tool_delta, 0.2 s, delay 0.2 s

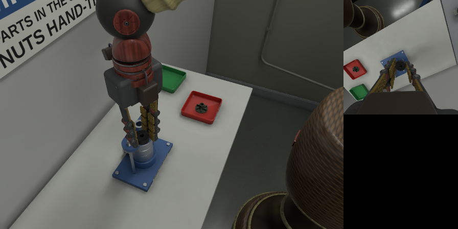R -64 451 361, 0 100 -1, -75 -1 -66, 30. Camera 670, 0 73 68, 100 0 0

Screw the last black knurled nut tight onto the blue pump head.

R456512519500500422494
